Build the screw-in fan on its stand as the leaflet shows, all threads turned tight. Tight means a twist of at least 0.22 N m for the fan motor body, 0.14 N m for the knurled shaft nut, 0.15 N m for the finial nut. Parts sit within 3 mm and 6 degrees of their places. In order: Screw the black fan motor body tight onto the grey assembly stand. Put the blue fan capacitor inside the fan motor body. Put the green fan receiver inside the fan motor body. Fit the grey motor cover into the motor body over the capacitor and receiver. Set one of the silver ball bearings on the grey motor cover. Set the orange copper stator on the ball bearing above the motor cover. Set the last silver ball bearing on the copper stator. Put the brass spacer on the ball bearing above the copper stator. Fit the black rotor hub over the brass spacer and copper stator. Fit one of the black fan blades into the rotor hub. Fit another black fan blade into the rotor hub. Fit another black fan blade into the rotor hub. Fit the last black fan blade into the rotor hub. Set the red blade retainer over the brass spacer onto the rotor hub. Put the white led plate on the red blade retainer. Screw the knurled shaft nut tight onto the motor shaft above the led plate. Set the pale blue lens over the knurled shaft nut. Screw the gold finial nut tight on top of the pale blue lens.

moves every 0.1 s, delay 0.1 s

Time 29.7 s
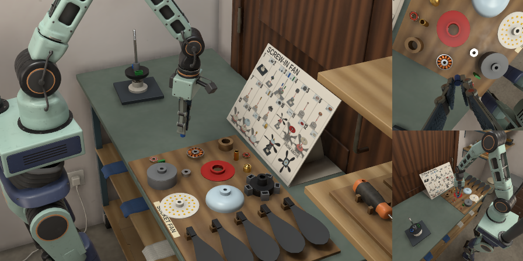C533 R484748641490599502473500404014e438611622

R478476553500472501500
R478476554501471501500
R479477553501471500500
R479477552500472500500
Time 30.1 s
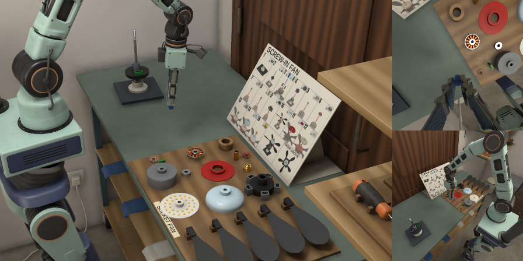C533 R474737665490600498518500402014e429607628

R479477553500472501500
R479477555501471501500
R479478554501471500500
R479477553500472500500e500507516
